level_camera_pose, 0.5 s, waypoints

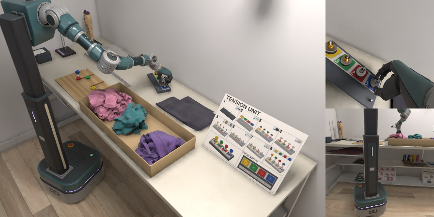R 12 965 1570, 0 100 -1, 92 0 39, 24, tips 15 27 124, 24 66 125, 6 66 125, -10 40 65, -21 39 59. Base. Camera 1827, 0 60 80, 100 0 0
R503741642500600499592500539024t500500500i500500500m500500500r500500500l500500500 B500500500

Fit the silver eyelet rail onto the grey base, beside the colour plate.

R503732643500600500592500539025l501500501
